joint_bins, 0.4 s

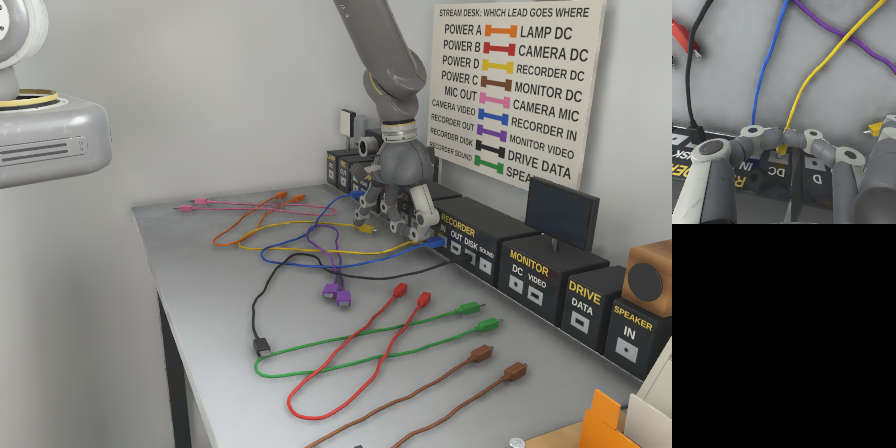R joints 24 51 11 97 -38 35 -77, 625 -178 894, 6 -12 -99, 23 97 -10, 0, tips 0 -13 158, 30 124 157, 0 8 160, -30 125 157. Torso joints 879. Base. Camera -112 -824 1267, 62 71 -34, 75 -66 0

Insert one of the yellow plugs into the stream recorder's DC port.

128 128 129 126 128 130 127 0 128 134 123 128 122 133 128 115 120 128 122 133 128 128 128 128
